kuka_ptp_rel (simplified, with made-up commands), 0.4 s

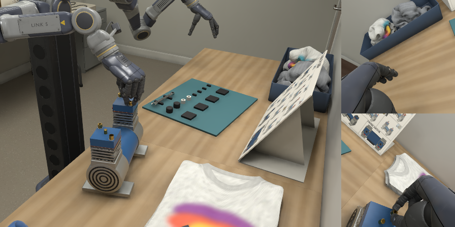R joints 89 89 -83 117 76 -63 28, 434 -329 989, 0 0 -100, 100 6 0, 0, tips 13 37 124, 17 55 125, 6 45 63, -10 43 56, -22 42 51. L joints 92 47 -51 116 50 -99 5, 374 447 975, 0 0 -100, -97 -26 0, 96, tips 15 12 123, 21 -106 124, 4 -106 125, -13 -107 122, -28 -104 102. Torso joints 552. Base. Camera 857 -1070 1425, -33 81 -49, 91 40 5

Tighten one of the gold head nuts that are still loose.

R: PTP_REL {A1 -5.52, A2 2.74, A3 -1.32, A4 3.62, A5 -11.69, A6 -9.95, A7 29.58}
R: SET_thumb({thumb_x 0.9, thumb_y -0.1, thumb_z 0.1})
R: SET_index({index_x -0.2, index_y 1.3, index_z 1.3})
